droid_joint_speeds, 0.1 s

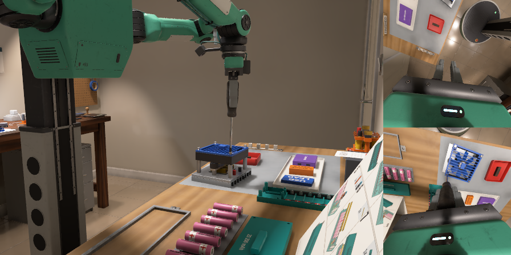R joints 103 12 -116 90 -77 66 52, 583 12 239, 0 1 -100, -35 94 1, 29. L joints 96 72 -70 127 107 -108 -16, 415 341 442, 0 -1 -100, -96 -27 0, 18. Torso joints 789. Base. Camera 877 -852 309, -43 89 -15, 90 44 -1

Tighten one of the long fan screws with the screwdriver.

[0.10, -0.04, -0.14, 0.00, 0.13, -0.09, 2.16, 1.00, 0.00, 0.01, 0.00, 0.00, 0.00, 0.00, 0.00, 0.84, 0.000, 0.000, 0.000, 0.00]
